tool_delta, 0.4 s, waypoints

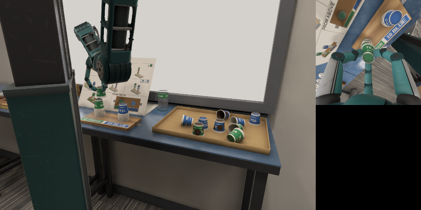R -260 204 882, 1 100 0, -24 0 -97, 30, tips 0 -24 152, 20 11 152, -20 12 152. Base. Camera 356, 0 31 95, 100 1 0

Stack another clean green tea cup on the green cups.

R485500505500499496485t500504499i495497498m505497498 B500500500
